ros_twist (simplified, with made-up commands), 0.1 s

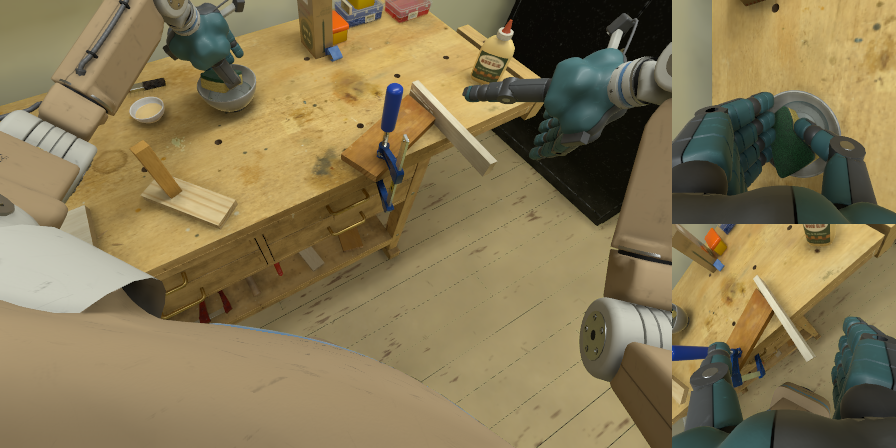R 657 -91 168, 42 49 -77, 26 -87 -41, 156, tips 0 -96 181, 43 93 184, 14 93 184, -14 93 184, -43 93 184. L 632 564 102, 49 12 -87, -50 -78 -38, 27, tips 0 29 181, 43 -24 184, 14 -24 184, -14 -24 184, -43 -24 184. Camera 84 30 586, 45 20 -87, 40 -92 0

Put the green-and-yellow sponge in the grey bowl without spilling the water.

right_twist: {linear: {x: 0.000, y: 0.000, z: 0.000}, angular: {x: 0.00, y: 0.00, z: 0.00}}
right_gripper: {position: 0.156}
right_thumb: {thumb_x: 0.000, thumb_y: 0.000, thumb_z: 0.000}
right_index: {index_x: 0.000, index_y: 0.000, index_z: 0.000}
right_middle: {middle_x: 0.000, middle_y: 0.000, middle_z: 0.000}
right_ring: {ring_x: 0.000, ring_y: 0.000, ring_z: 0.000}
right_little: {little_x: 0.000, little_y: 0.000, little_z: 0.000}
left_twist: {linear: {x: -0.001, y: 0.003, z: -0.046}, angular: {x: 0.00, y: 0.00, z: 0.00}}
left_gripper: {position: 0.012}
left_thumb: {thumb_x: 0.000, thumb_y: 0.000, thumb_z: 0.000}
left_index: {index_x: 0.000, index_y: 0.000, index_z: 0.000}
left_middle: {middle_x: 0.000, middle_y: 0.000, middle_z: 0.000}
left_ring: {ring_x: 0.000, ring_y: 0.000, ring_z: 0.000}
left_little: {little_x: 0.000, little_y: 0.000, little_z: 0.000}
